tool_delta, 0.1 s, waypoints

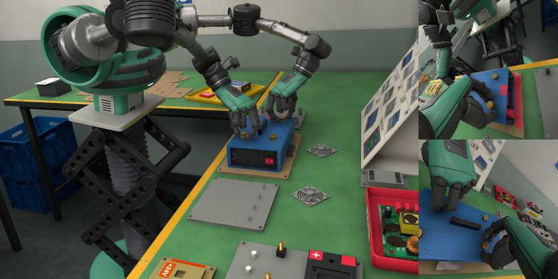R 63 403 935, 0 100 -1, 75 -1 -66, 28, tips 14 24 124, 24 67 125, 6 67 126, -10 42 60, -22 40 55. L 189 404 1037, 2 100 1, 97 -2 24, 26, tips 15 -26 124, 24 -67 125, 6 -67 125, -10 -40 61, -22 -40 55. Base. Camera 492, -3 41 91, 100 8 0

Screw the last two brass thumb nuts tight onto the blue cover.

R500500500500501442499t500501501i500500500m500500500r500499505l501500501 L500500500501500441499t500500500i499499500m500500500r500500503l500500501 B500500500
